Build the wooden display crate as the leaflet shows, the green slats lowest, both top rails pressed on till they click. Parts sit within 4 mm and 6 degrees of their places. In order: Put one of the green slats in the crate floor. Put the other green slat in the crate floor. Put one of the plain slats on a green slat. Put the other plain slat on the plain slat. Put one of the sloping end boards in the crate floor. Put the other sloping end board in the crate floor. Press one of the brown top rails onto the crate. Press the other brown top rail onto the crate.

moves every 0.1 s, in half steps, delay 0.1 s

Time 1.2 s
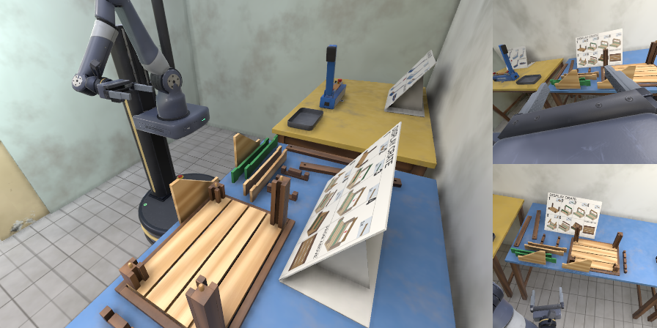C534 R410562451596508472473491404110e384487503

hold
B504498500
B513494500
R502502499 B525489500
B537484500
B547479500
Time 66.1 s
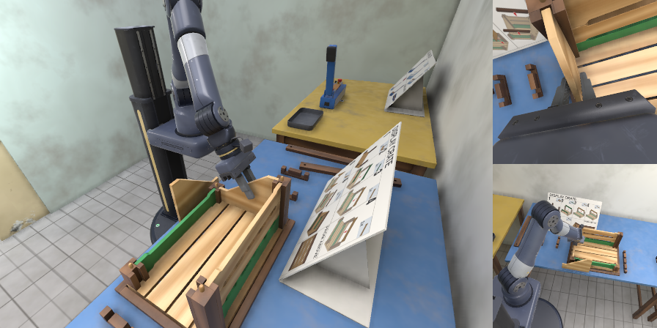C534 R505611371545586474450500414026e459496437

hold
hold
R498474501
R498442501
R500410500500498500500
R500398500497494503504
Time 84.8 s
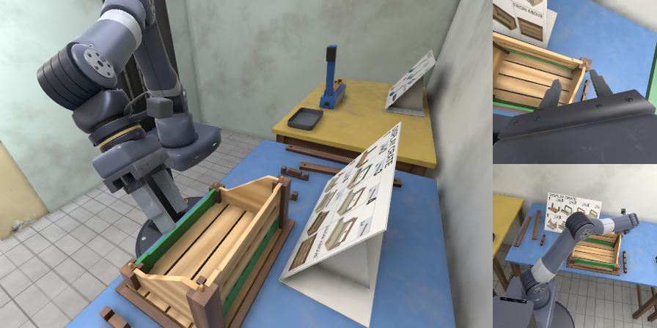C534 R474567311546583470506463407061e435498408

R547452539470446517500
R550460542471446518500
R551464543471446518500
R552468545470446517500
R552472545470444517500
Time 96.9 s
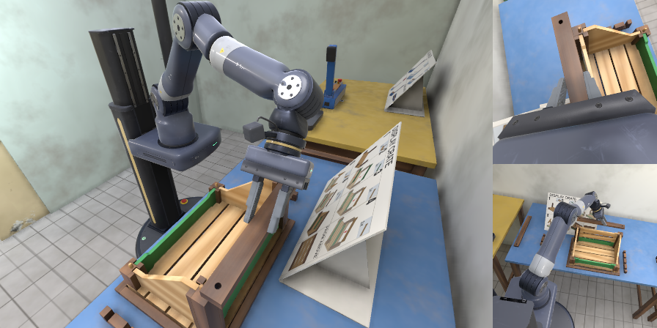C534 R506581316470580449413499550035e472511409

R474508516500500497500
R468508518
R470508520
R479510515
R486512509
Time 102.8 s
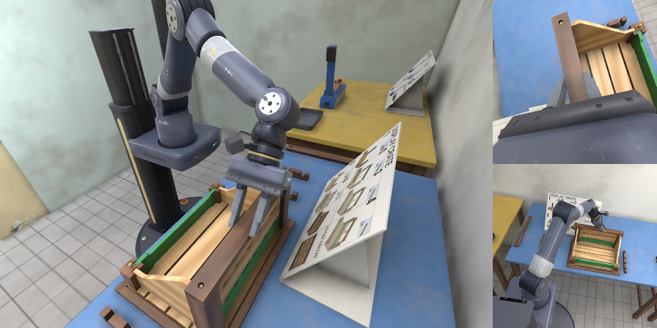C534 R498589320470580447413500550035e468506412

hold
hold
hold
hold
R498474501
R502446506501496502500
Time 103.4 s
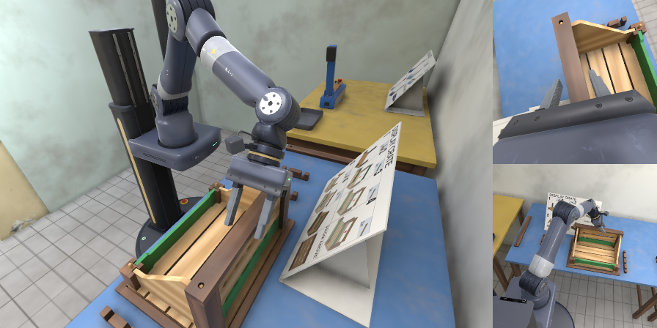C534 R498589320470580447413500550054e468506412

R520424528503482503500
R541422554504470505506
R558442577503464503500
R572472594501462502500
R576494603501464502500
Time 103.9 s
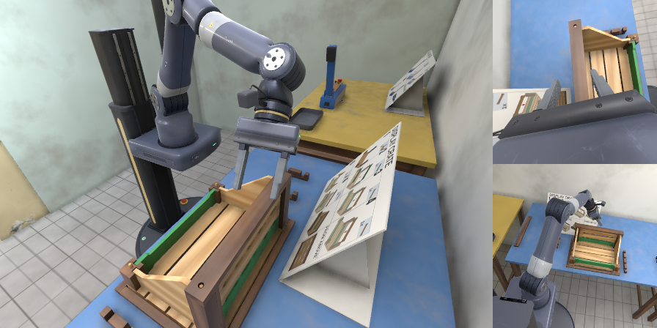C534 R506572331478580444406497533060e465497423

R575506601500466500500
R576516603502466499500
R575522601500466497500
R574528600502468496500
R575530601502468496500
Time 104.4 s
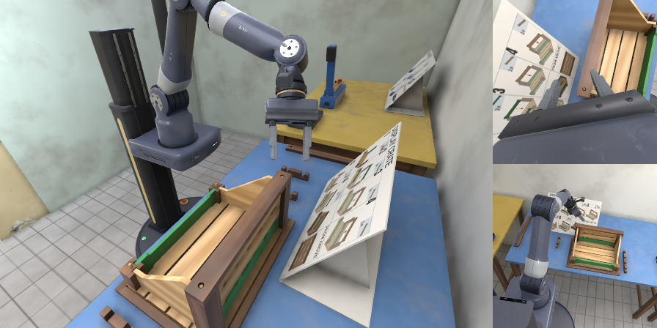C534 R526573359498580440400497500060e465490438

R575534601502468496500
R575536601502468496500
R575540601502468496500
R575542601503468497500
R574544603503468497500
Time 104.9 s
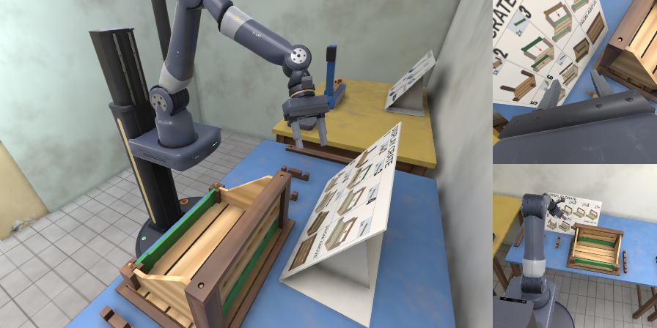C534 R546582386518580443404500471060e469490447

R572544601503468497500
R570546598503468497500
R571548600503468497500
R572552601503468497500
R571552600503468497500
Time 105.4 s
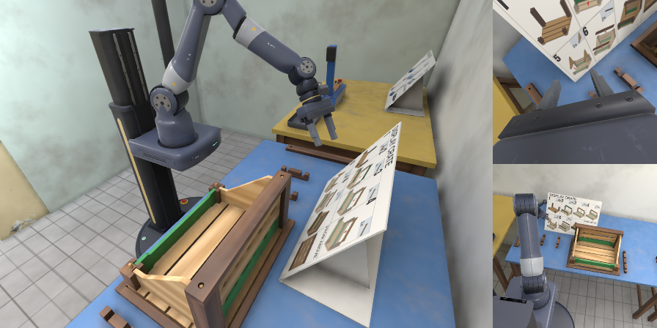C534 R566594414535581452417502444060e479495454

R567556595502468499500
R566558593500466500500
R562562589498466501500
R553560578498468501500
R536550553497472503500
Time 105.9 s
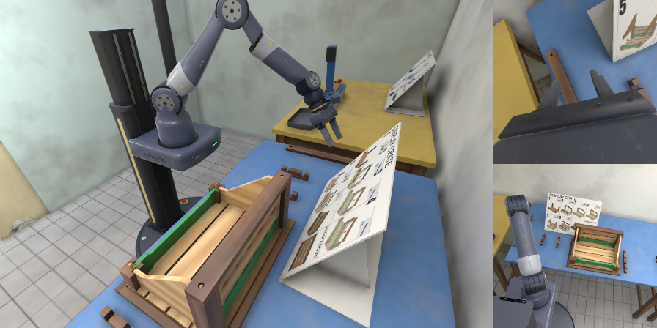C534 R584609440547581465437502422060e493505462

R520534528497480503500
R506516508
hold
hold
R499500498500498500500
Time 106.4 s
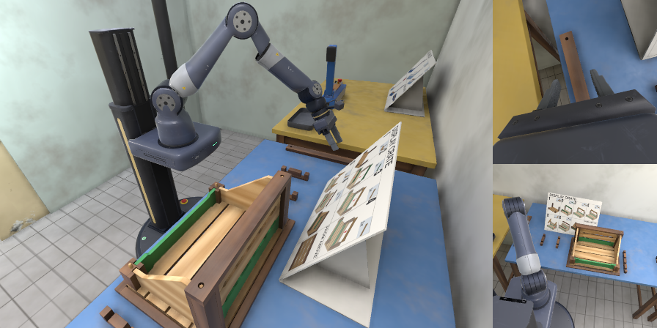C534 R589617448550581470449500414060e498511464

hold
R499506498
R500520500
R500536503
R498546504
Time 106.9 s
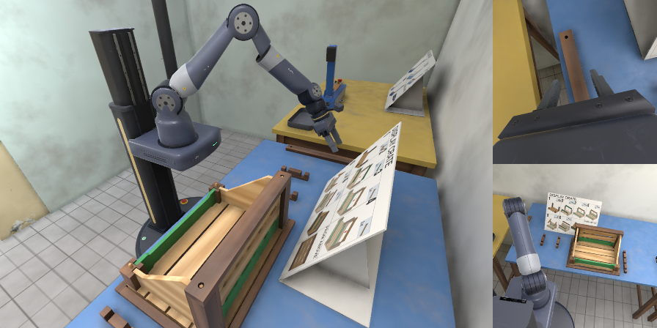C534 R589620448551581471450500413060e499512464

R498548501
R500544500
R500536500502500499494
R497522500
R497512500
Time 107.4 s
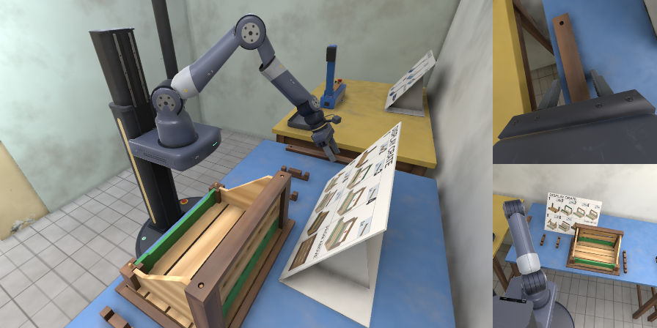C534 R589631449551581471450500413055e504519464

hold
hold
R499500498500500500460
R499500498500500500460
R499500498500500500460
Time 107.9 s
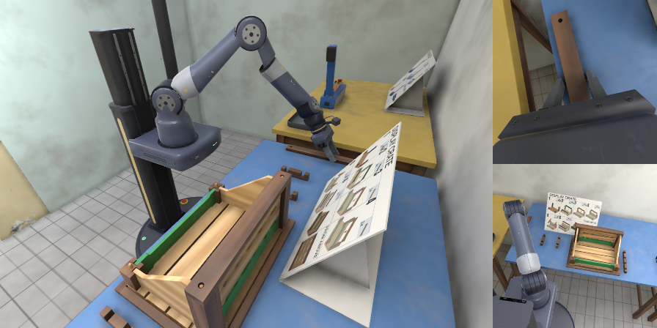C534 R589632449551581471450500413041e505520464

R500500500500500500464
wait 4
R497500500
hold
R499500498
hold
hold
hold
R497474500
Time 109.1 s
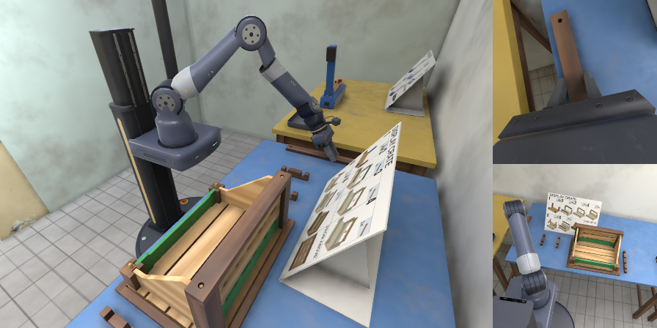C534 R589632449551581471450500413035e505520464

R495442497500504500500
R485408491500510500500
R476388483500516500500
R460380473500522500500
R447390463498526501500
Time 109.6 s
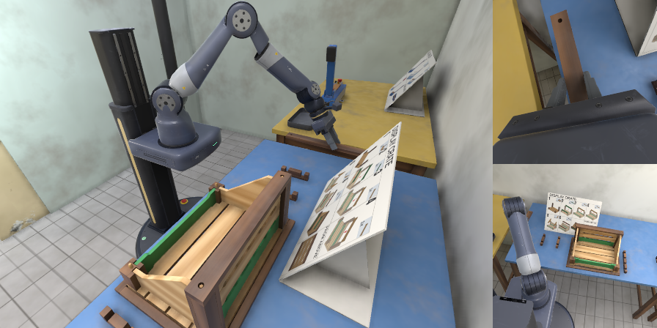C534 R586614447549581468445500417035e496508464

R432400452498528501500
R423414444500528500500
R414426436500530500500
R409436430501530502500
R403446422501532502500
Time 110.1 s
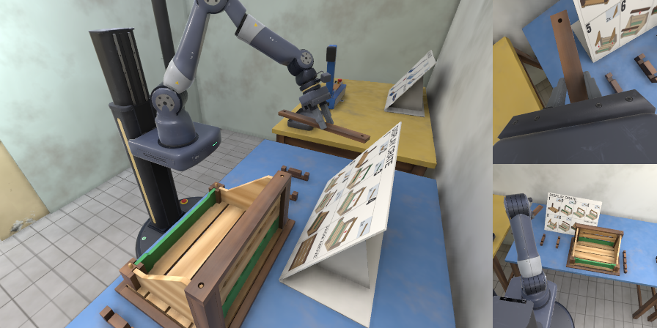C534 R568589434539581457426500433035e476492461

R401458420498532501500
R397466419498532501500
R398472416500532500500
R399480415501530502500
R398486416500530503500
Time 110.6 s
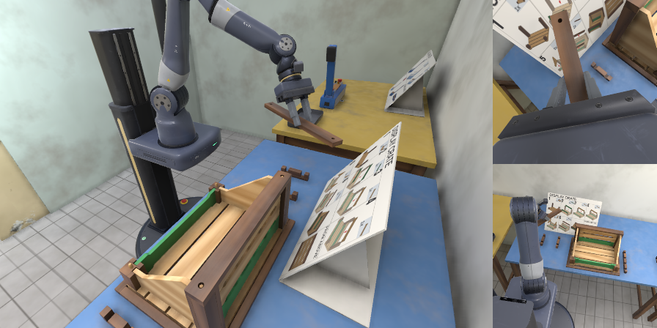C534 R542577412526581448410501457035e457484457

R396492414498532501500
R399496415498532501500
R399502415500530500500
R401508413500530500500
R401512413498530501500
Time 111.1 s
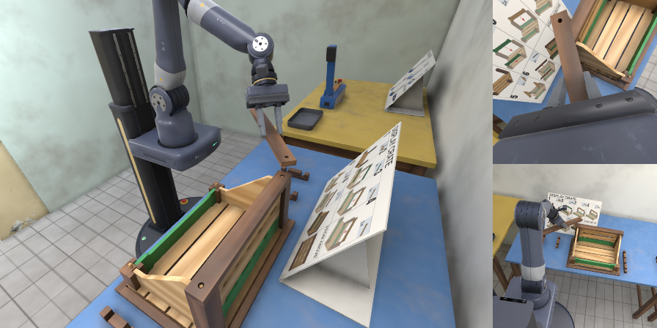C534 R515575389510582443401500483035e446481454

R401516413500530503500
R399522415501532502500
R400528416500532500500
R403534416498532501500
R404542418498532501500
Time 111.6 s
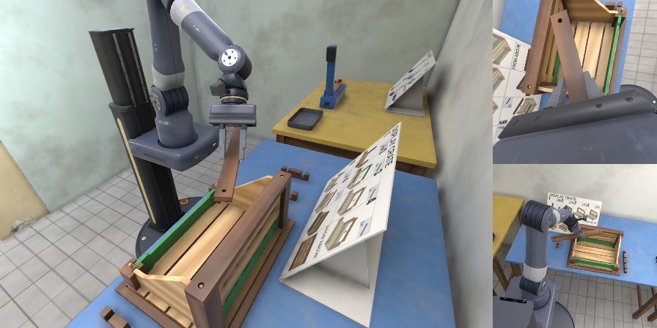C534 R489580366494582444401500511035e444482447

R408552423500532500500
R415560428500532500500
R422576437498532501500
R440582451498528501500
R466568474500520500500
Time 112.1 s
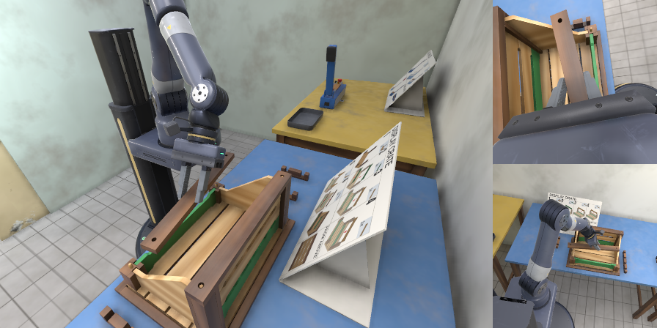C534 R466595345477582448408500540035e448488429

R486548489500512500500
R495530497500506500500
R499516498
hold
hold
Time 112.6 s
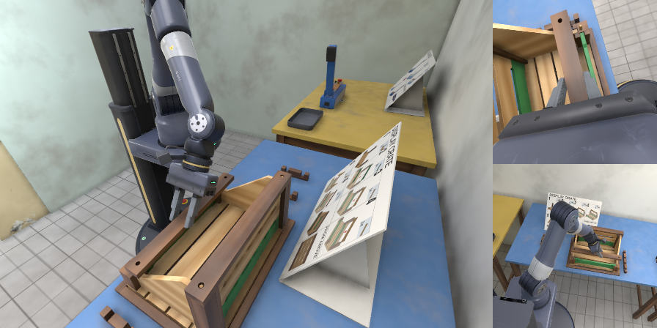C534 R461606342471582451413500550035e451494419

hold
R486502509
R473502514
R467504519499500498500
R470508520
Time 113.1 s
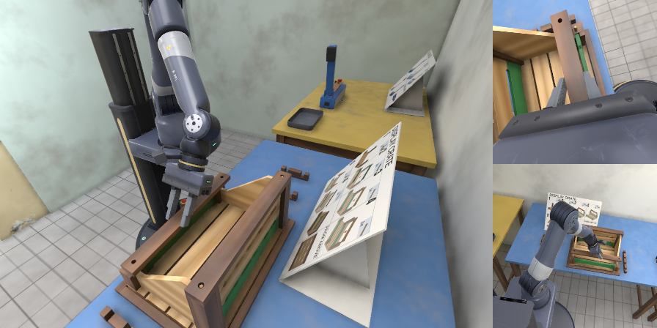C534 R457607343472582451413500550035e450493420

R477512513
R486512509
R494512505
R498510501
R500508500
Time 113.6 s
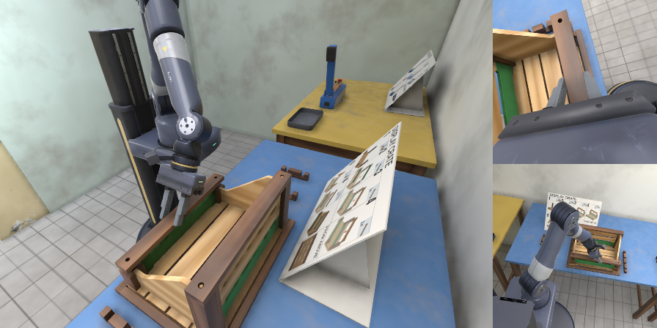C534 R453610346472582450413500550035e448492420

R500506500
R499506498
R497504497
R497504500
R498506501
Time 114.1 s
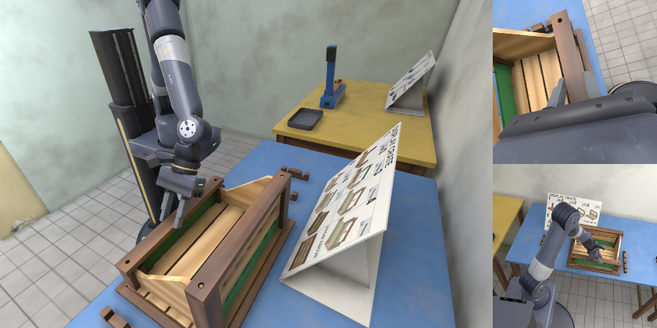C534 R453611345472582450413501550035e449493419

R501506502
R501508502
R501510502500502500500
R501512502
hold
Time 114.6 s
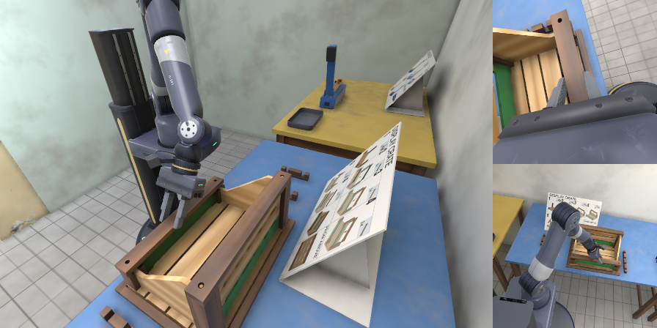C534 R452611346471581449413500550035e449494418

hold
R501508502
R500506500
hold
R499504498
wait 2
R500506500500500500500
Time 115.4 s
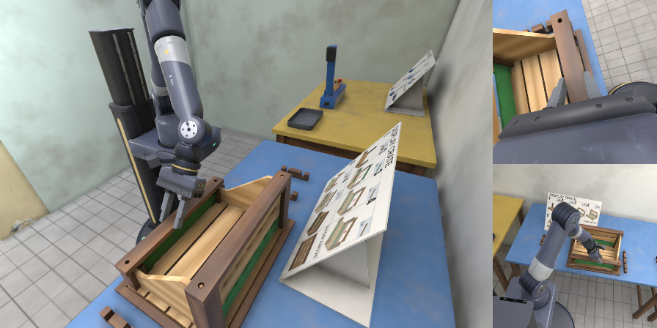C534 R452611345471581450413500550035e449494418

hold
R501506502
R503506503
hold
R502506506
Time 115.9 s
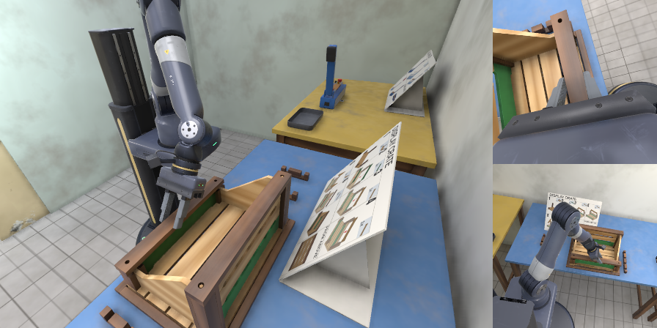C534 R452611345471581449413500550035e449494418

R502506506
R502506506
R501504502
R500504500
R499504498
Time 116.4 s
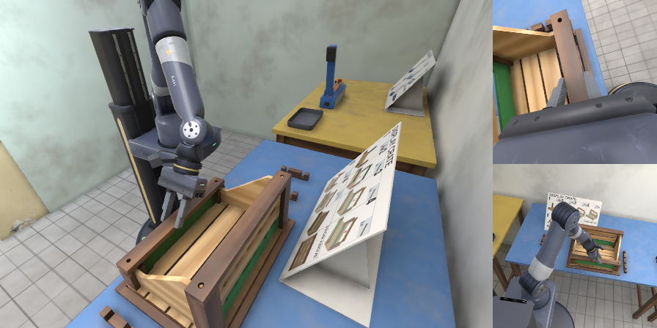C534 R453612346471581449413500550035e450494418

R499504496
R500506497
R499508498
hold
hold
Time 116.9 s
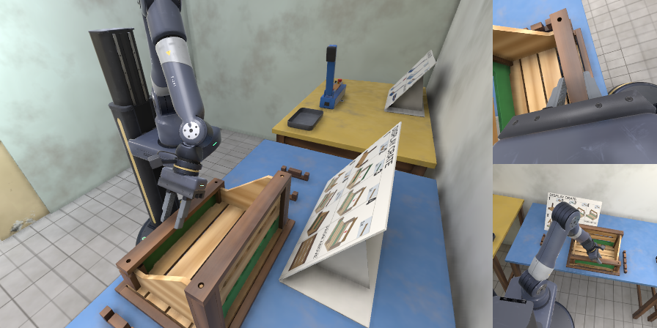C534 R453612346471581449413500550035e450494418

hold
R499494498503502497500
R500484497506500495500
R511476491
R523478484502502499500
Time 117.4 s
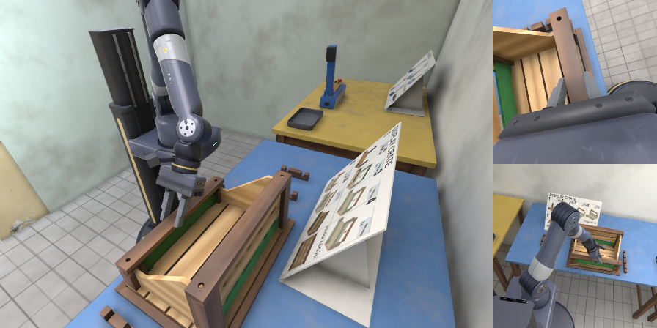C534 R453610346473583451413501549035e448493419

R535482479503500500500
R538488480504500499500
R525494487
hold
R500500500
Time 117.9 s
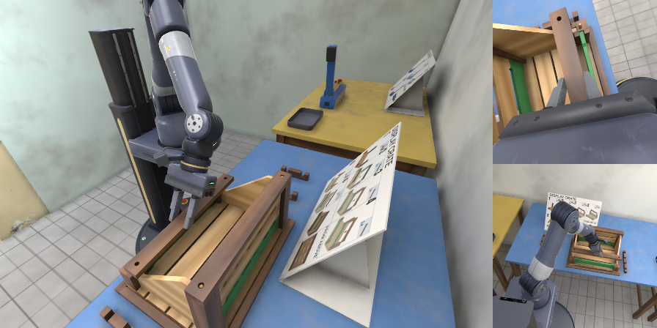C534 R461606341473584453413500550035e451494419

hold
R497502503
R486502509
R477504516502500499500
R470506520
R470508520
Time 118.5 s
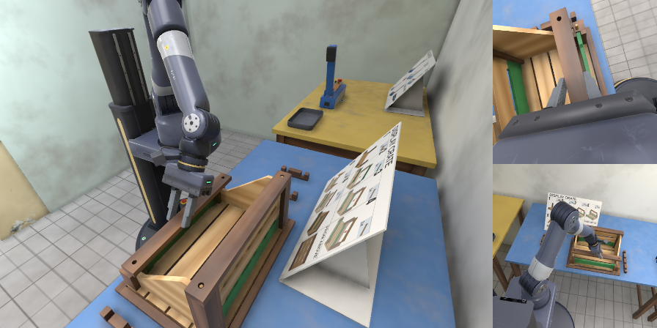C534 R458607343473584453413500550035e449493420

R477510513
R486512509
R494514505
R498510501
R500508500
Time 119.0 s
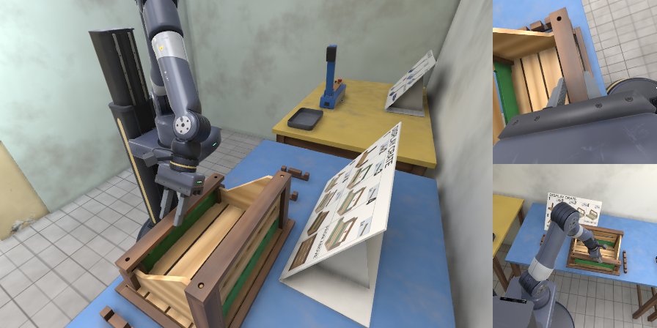C534 R453610346473584454413500550035e448492420

R499506498
R497504497
R497504497
R497506500
R500506503
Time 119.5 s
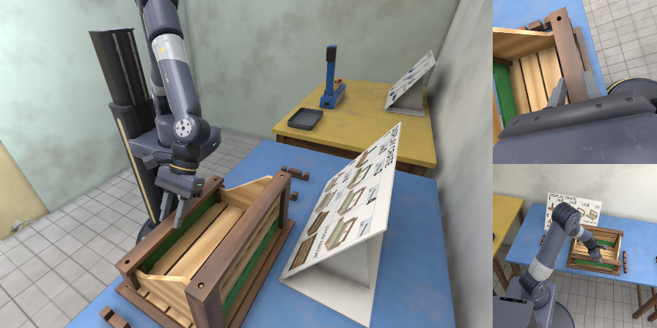C534 R452611345473584453413500550035e448493419

R501506502
R503508500502500499500
R501510502500500500500
R501512502
hold
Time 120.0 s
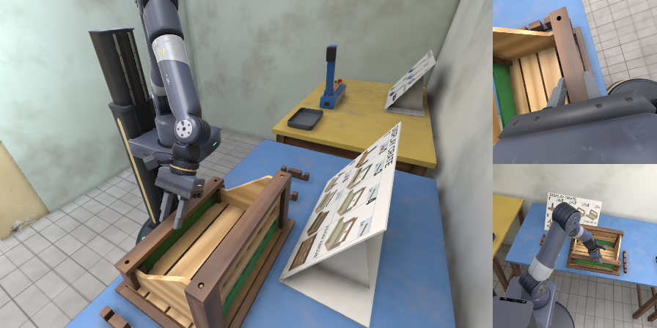C534 R452611345473584453413500550035e448493418

hold
R501508502
R500506500
hold
R499504498
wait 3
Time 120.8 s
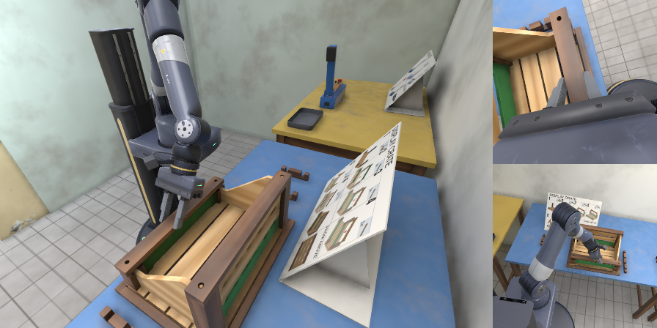C534 R452611345473584453413500550035e448493418

R500506500
R501506502
R501506504
hold
R502506506500500500500
hold
R502506506
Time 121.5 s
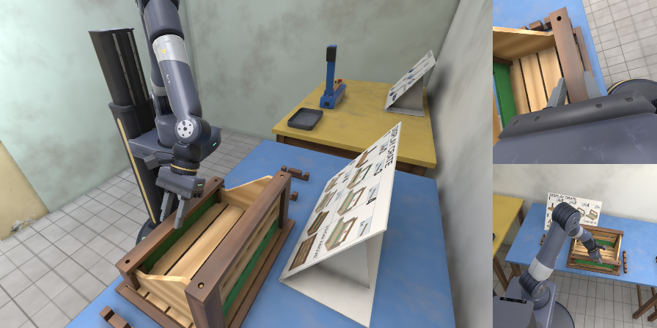C534 R453611346473583452413500550035e448493418

R501504502
R499504498
hold
R497504497
R499506498
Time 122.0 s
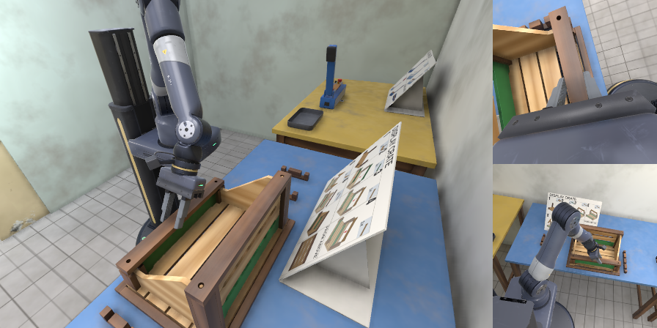C534 R453612346473583452413500549035e449494418

R499508498
R499510498
hold
hold
R497496497505502496500
R500484497506500495500
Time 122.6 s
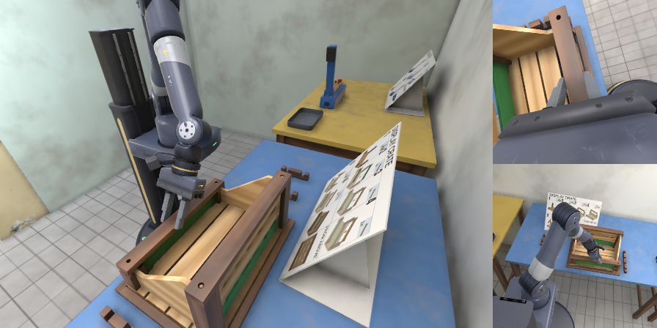C534 R453612346472583452413500550035e449494418

R511476491
R523476484502502499500
R535482479502502499500
R538488477503500497500
R526494484
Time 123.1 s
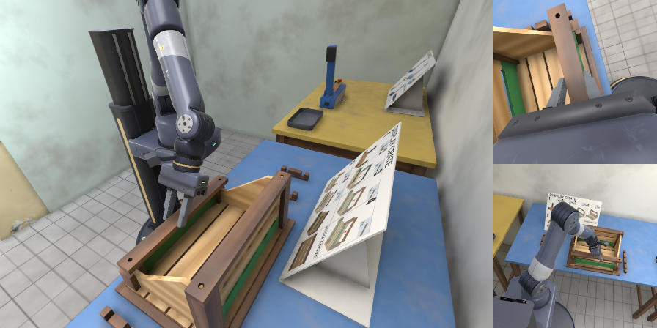C534 R457607343474585455414500550035e449493419

hold
hold
hold
R488502510503500497500
R476504517506500498500
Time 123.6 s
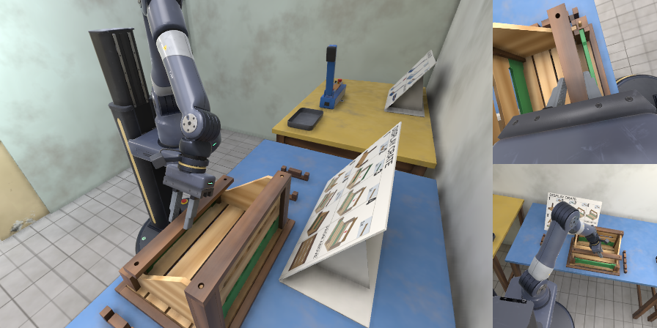C534 R460607341475586456413501550035e450494419

R468506521
R470508520
R476510515
R488512507
R495514504
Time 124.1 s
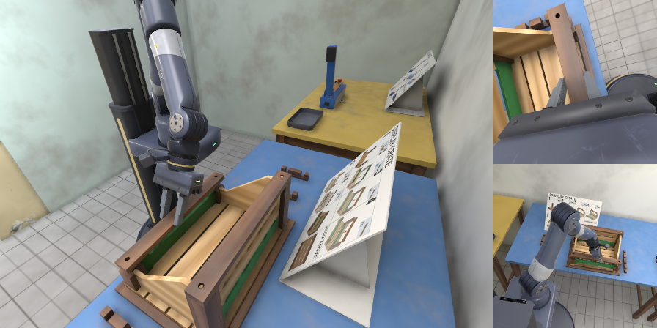C534 R453609346476587458413500550035e446492420

R498512501
R500508500
R499504498
R497504497
R496504495
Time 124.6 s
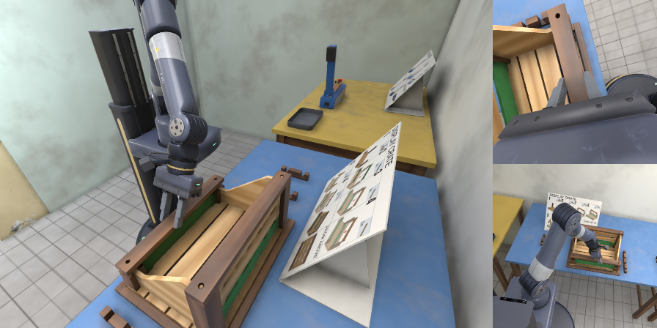C534 R453611346476587458413500550035e447493419

R497506500
R498506504
R501506504
R503508500500500500500
R503510500
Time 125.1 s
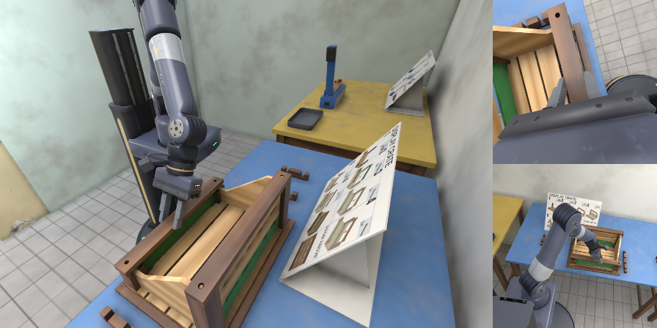C534 R452611345476587457413500550035e447493418

R501512502
hold
R501512502500500500500
hold
hold
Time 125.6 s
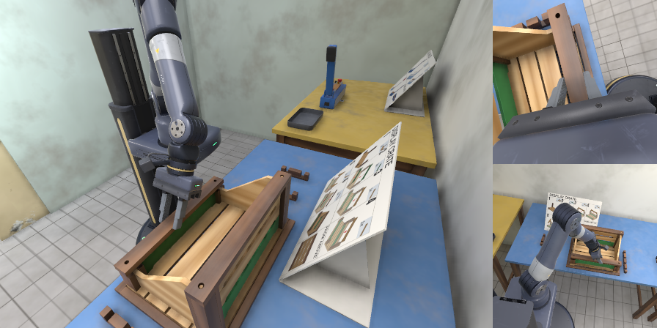C534 R452611345475586456413500550035e447493418

R501510502
R500506500
hold
R499506498
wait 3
R500506500
R501506502
hold
R503506503
R504506505
R502506506
R501506504
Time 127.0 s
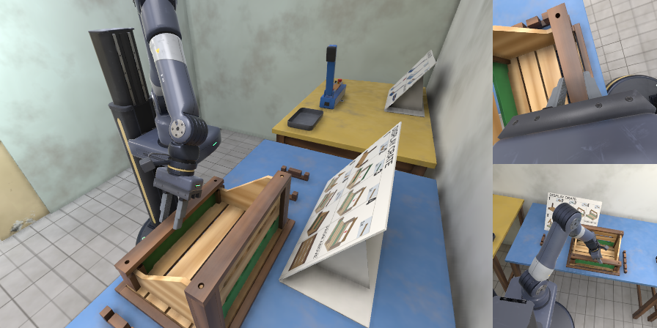C534 R452611345475587457413500550035e447493418

hold
R500504497
hold
R499504496
R500504497
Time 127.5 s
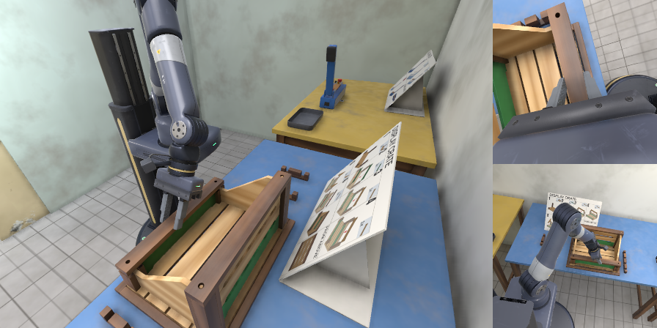C534 R452612346475587457413500550035e447493418

R500506497
hold
hold
hold
R500502497
R500506497
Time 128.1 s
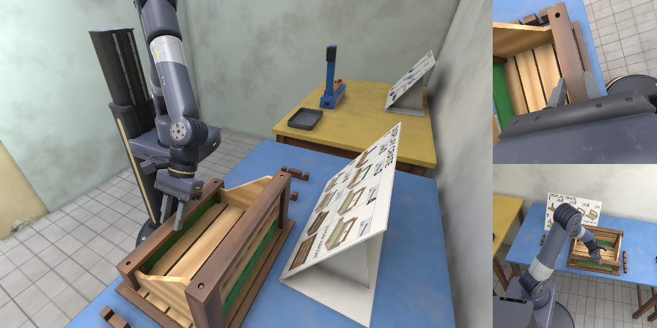C534 R452613346475587457413500550035e447494417

hold
hold
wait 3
R500502497
R500506497
R500508497
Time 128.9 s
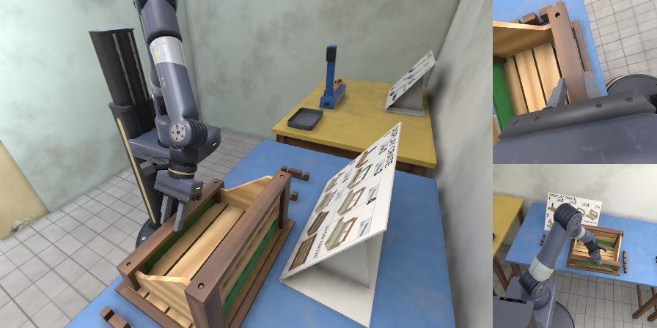C534 R452614346476587457413500550035e447494417

R500512497
R500514497
R500516497
hold
hold
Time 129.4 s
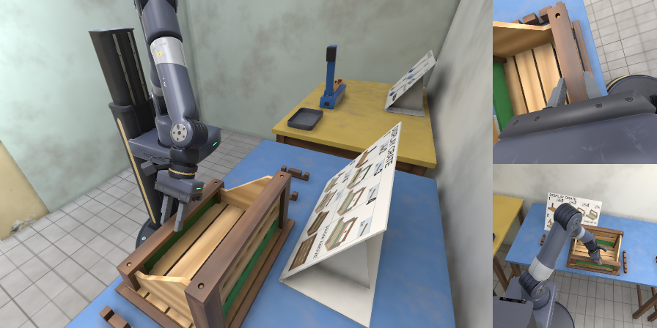C534 R452614346475587456413500550035e448494416

hold
R500516497
R500518497
hold
R502518496
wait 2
R501512494
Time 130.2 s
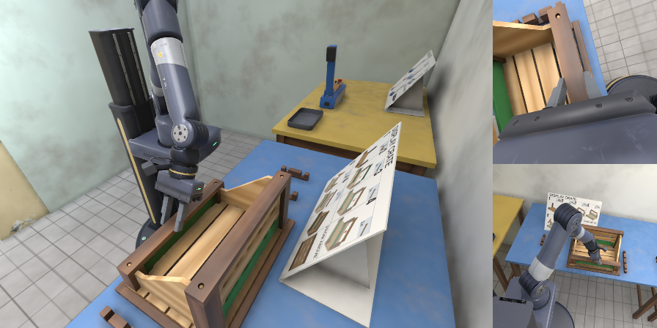C534 R452614346475586456413500550035e448495416

R502506496
R502502496
R502500496
hold
hold
R502498496
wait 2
R500500500500500500500
